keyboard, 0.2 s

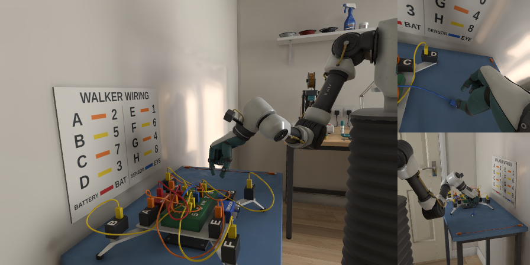R 51 244 703, -19 97 -17, -67 0 74, 10, tips 15 29 124, 15 64 126, 6 44 75, -10 40 66, -21 40 59. Base. Camera 324, -1 16 99, 100 4 0

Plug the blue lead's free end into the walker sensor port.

> d1 r1 s2
